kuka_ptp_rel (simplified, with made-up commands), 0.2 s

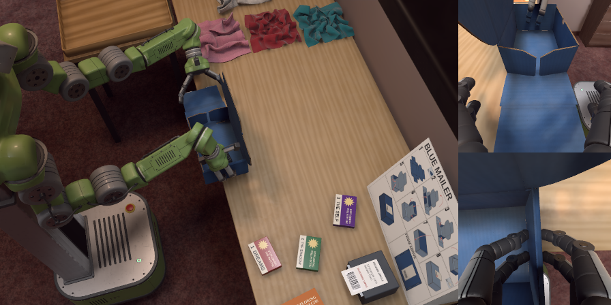R joints -11 -8 79 33 32 -109 136, 594 -113 810, 26 0 -96, -1 -100 0, 11, tips 18 -13 145, 18 14 145, -18 16 143, -18 -14 144. L joints 23 30 33 23 107 -138 36, 587 205 818, -1 -85 -53, -100 1 0, 126, tips 19 89 137, 18 -89 137, -18 -89 137, -18 89 137. Torso joints 612. Base. Camera 529 -974 2398, 5 50 -86, 97 -24 -9

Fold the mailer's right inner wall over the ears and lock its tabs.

R: PTP_REL {A1 0.13, A2 0.14, A3 -1.47, A4 -0.04, A5 -0.86, A6 1.85, A7 -0.96}
R: GRIP(0.6)
R: SET_thumb({thumb_x 0.8, thumb_y -3.2, thumb_z 2.1})
R: SET_index({index_x 0.0, index_y 5.2, index_z 2.1})
R: SET_middle({middle_x 0.0, middle_y 5.4, middle_z 1.3})
R: SET_ring({ring_x 0.0, ring_y -6.2, ring_z 2.0})
L: PTP_REL {A1 -0.04, A2 0.14, A3 0.06, A4 -0.13, A5 0.07, A6 -0.07, A7 0.18}
L: GRIP(125.8)
SET_torso({t1 -1.6})
